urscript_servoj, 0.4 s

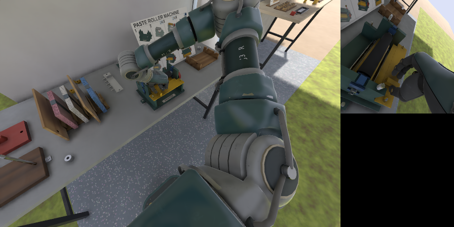R joints 117 45 -132 112 -100 97 -28, 477 -276 107, 2 -3 -100, -2 -100 3, 22, tips 15 28 125, 24 65 126, 6 66 126, -10 40 65, -22 39 57. Torso joints 637. Base. Head -39 57. Camera 106 -47 547, 42 -35 -84, -63 -77 0
servoj([2.0444, 0.7891, -2.3074, 1.9582, -1.7370, 1.6847, -0.4825])
rq_move(196)
set_thumb([0.015, 0.028, 0.125])
set_index([0.024, 0.065, 0.126])
set_middle([0.006, 0.066, 0.126])
set_ring([-0.010, 0.040, 0.065])
set_little([-0.022, 0.039, 0.057])
set_torso([0.637])
set_base([0.000, 0.000, 0.0000])
set_head([-0.6854, 0.9886])

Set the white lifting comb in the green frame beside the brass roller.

servoj([2.1553, 0.8141, -2.2544, 1.9613, -1.6607, 1.7820, -0.5620])
set_ring([-0.010, 0.040, 0.066])
set_little([-0.021, 0.039, 0.059])
